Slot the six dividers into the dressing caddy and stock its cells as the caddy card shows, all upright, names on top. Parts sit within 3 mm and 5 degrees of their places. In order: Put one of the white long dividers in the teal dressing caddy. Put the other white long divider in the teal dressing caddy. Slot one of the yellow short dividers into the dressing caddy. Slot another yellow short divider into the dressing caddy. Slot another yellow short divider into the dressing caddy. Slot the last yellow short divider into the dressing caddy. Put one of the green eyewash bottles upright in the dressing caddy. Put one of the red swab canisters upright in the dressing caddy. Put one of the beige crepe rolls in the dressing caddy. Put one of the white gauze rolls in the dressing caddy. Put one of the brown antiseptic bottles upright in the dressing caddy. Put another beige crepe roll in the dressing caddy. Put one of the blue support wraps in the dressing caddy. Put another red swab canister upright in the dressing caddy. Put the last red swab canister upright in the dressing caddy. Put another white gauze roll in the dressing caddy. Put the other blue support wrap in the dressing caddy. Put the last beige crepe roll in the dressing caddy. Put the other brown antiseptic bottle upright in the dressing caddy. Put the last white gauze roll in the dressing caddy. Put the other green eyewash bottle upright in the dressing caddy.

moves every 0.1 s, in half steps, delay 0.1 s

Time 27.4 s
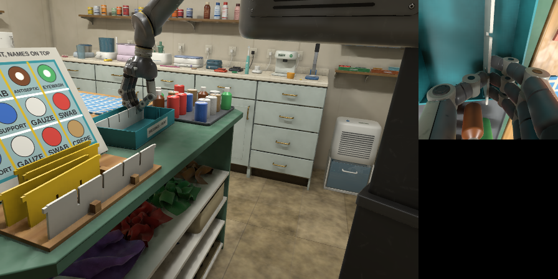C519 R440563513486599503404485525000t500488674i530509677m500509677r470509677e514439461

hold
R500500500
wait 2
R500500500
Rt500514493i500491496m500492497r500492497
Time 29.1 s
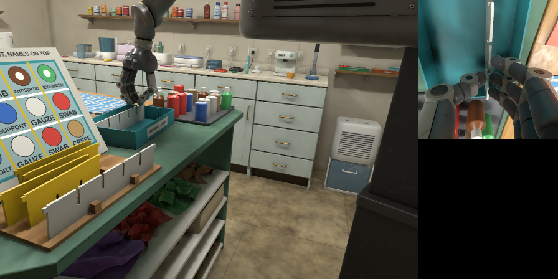C519 R440556507485599503405485526004t500485674i530512678m500512678r470511678e515430460

R513486399499502498500t500498501r500503500
R512490394r500502500
R511494393499502498500m500501500
R512496394498504497500
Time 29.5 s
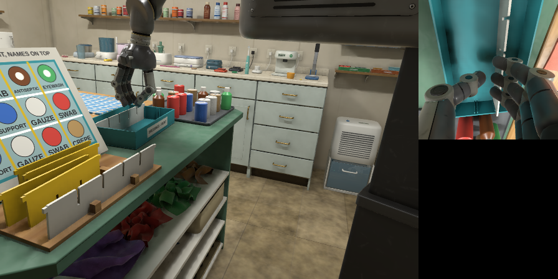C519 R443553484486599504405485527008t500484675i530515678m500515678r470515678e515415453

R512498394
R514498393499502498500
R514496393501502497500
R512496394e470464446
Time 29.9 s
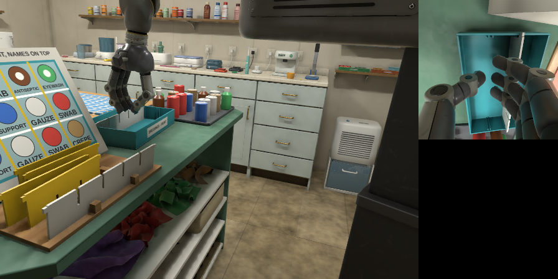C519 R446552460487599504405486530008t500483675i530515678m500515678r470515678e509403442

R512498394498502497500e470468446
R515498395e466470436
R512496394499502498500e463470428
R512496394501502497500e464474423
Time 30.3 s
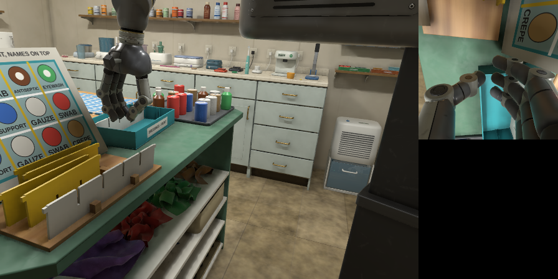C519 R449552437488599503406488531008t500483675i530515678m500515678r470515678e501395428

R512496394501502497500
R514498393499502498500
R514496393499502498500
R513496396499502498500
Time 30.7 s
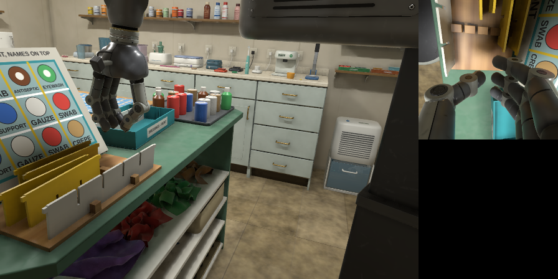C519 R452551413489599503406489533008t500483675i530515678m500515678r470515678e493390410

R513498396499504498500
R513500396
R512500402501502497500
R510502413
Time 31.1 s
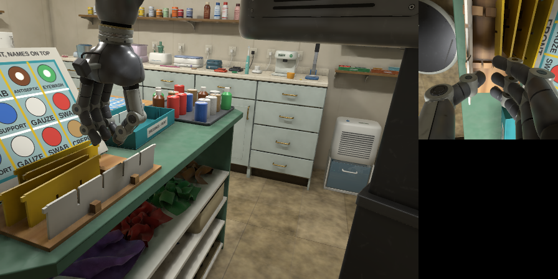C519 R454550389490599503407490535008t500483675i530515678m500515678r470515678e489387389

R510506427
R508512448499502498500
R503512466
R501508484
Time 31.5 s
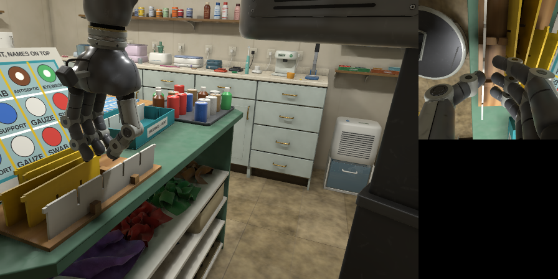C519 R456552375492600504407491536008t500483675i530515678m500515678r470515678e487387374

hold
hold
hold
R501510502
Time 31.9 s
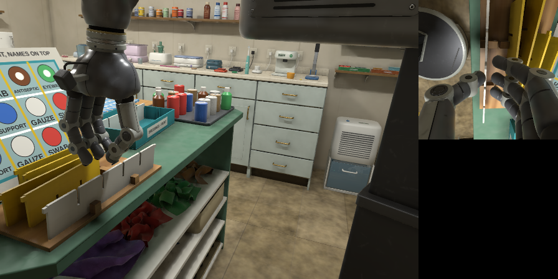C519 R456553374492600503407491536008t500483675i530515678m500515678r470515678e486388372

R499524503
R499534503
R501536502
R500530500
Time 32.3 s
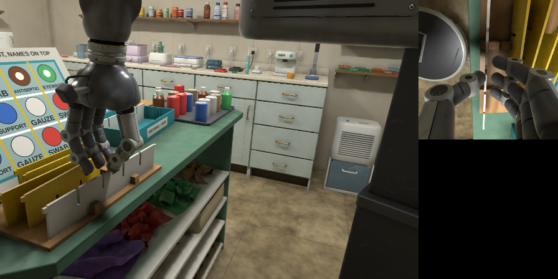C519 R457559374492600503407491536008t500483675i530515678m500515678r470515678e482392371

R500522500
hold
hold
hold
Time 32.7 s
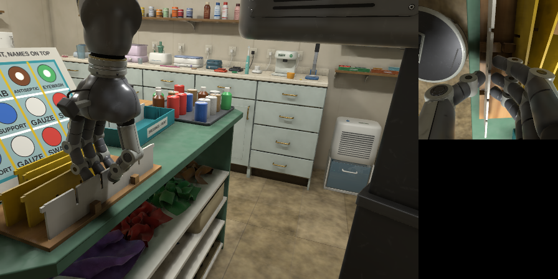C519 R456562374492600503407491536008t500483675i530515678m500515678r470515678e479396369

hold
Rt500503500i500496500m500497500r500497500
Rm500496500r500496500
Rt500504500i500496500m500496500r500496500
Rt500504500i500495500m500496500r500496500
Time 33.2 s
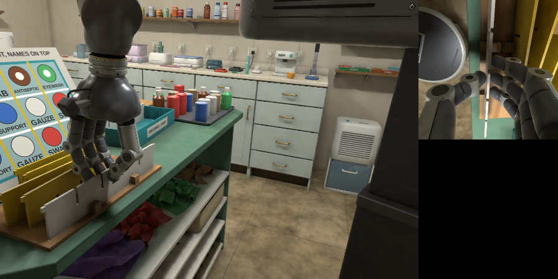C519 R456562374492600503407491536004t500485675i530512678m500513678r470512678e479396369

Rt500501500i500495500m500496500r500496500
Rt500498500i500500499m500495500r500500501
R500502500t500509496i500496498m500496498r500496498
Rt500521490i500491496m500492496r500491496
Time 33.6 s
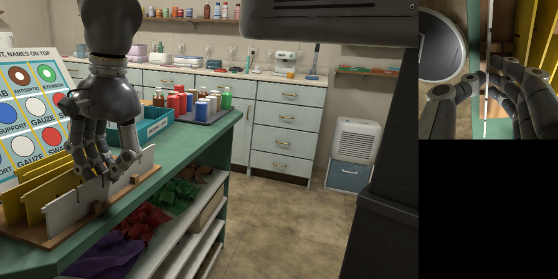C519 R456562374492600503407491536001t500485676i530510678m500509678r470510678e479396369

Rt500529485i500486494m500488494r500486493
Ri500486494m500487494
R502496499i500485494m500486494r500486494
R500480500t500525486i500485493r500485493
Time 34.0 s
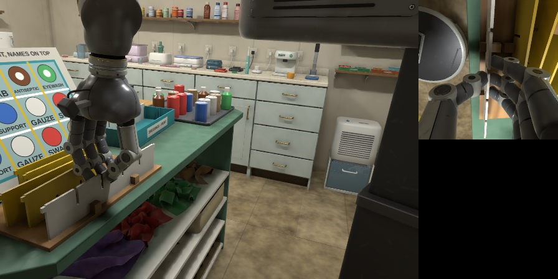C519 R456562374492600503407491536000t500489675i530510678m500510678r470510678e479396369

R499460503
R500446517500498500500
R498442536
R494452565499498498500
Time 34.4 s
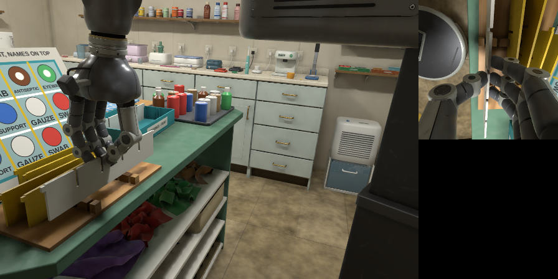C519 R456553377491600503407491535000t500488675i530509677m500510678r470510678e484390372

R490468592497496499500e529480599
R488480603497496499500
R490486604
R490490604499498498500
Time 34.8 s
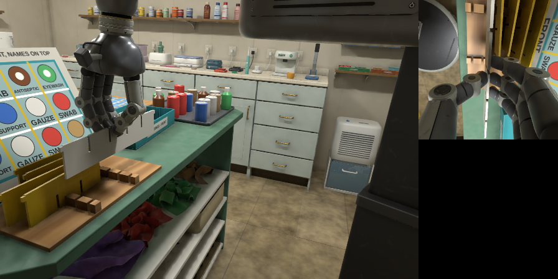C519 R454546397492600502406492533000t500489675i530509677m500510678r470510678e492384392

R491492603
R491492606497498499500
R490490604497496499500
R490490604
